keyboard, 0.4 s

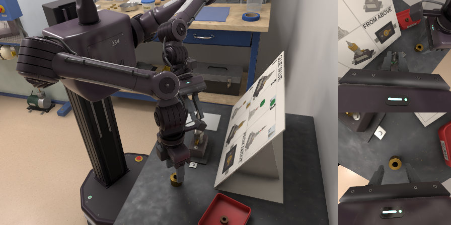R -25 618 538, 0 100 0, 46 0 -89, 55. L 52 521 671, 28 71 -65, -92 0 -40, 14. Base. Camera 670, -4 60 80, 100 7 0

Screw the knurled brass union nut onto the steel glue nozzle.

L> d1 f10 x3
